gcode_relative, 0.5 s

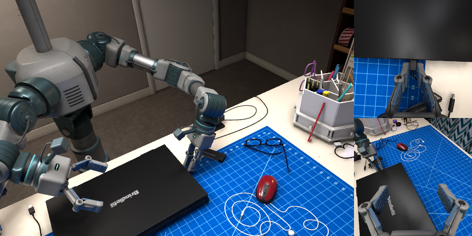R 398 -351 232, 74 36 -56, 43 -90 -2, 96. L 495 -71 34, -29 -36 -89, -77 64 -1, 15. Camera 745 -662 721, -33 72 -61, 93 34 -11

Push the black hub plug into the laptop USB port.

T1 G91 G1 X-0.5 Y-1.8 Z-0.3
T2 G91 G1 X3.7 Y5.3 Z0.8 A0.0 B0.0 C0.0 S0.1
